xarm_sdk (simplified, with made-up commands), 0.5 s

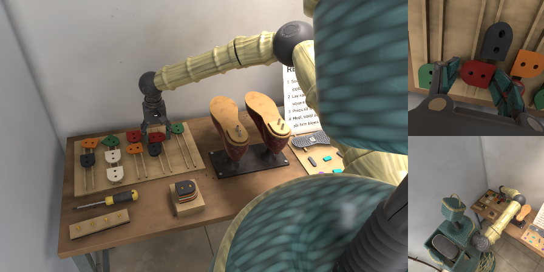R 857 -8 33, 0 -1 -100, 19 98 -1, 75. Base. Camera 2 204 822, 66 -32 -67, -41 -91 3
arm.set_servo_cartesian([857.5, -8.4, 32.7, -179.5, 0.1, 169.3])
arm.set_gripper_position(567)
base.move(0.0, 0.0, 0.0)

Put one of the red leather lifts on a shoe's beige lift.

arm.set_servo_cartesian([857.4, -8.7, 40.9, -179.5, 0.2, 169.3])
arm.set_gripper_position(432)
base.move(0.2, 0.0, 0.0)
